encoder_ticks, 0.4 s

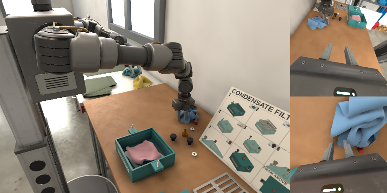R joints 81 0 -125 50 -57 15 -115, 616 -121 844, 0 0 -100, 99 -15 0, 31. L joints 75 59 -99 97 -30 38 46, 497 240 1009, -1 -87 -50, -100 1 0, 40. Torso joints 833. Base. Camera 81 -813 1454, 36 80 -48, 91 -41 0
2973,2052,624,2613,1402,2217,739,31,2905,2724,924,3146,1702,2481,2572,40,833,0,0,2048

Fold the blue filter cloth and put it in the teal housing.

2972,2058,628,2631,1406,2194,749,31,2904,2724,924,3147,1702,2480,2572,40,833,0,0,2048
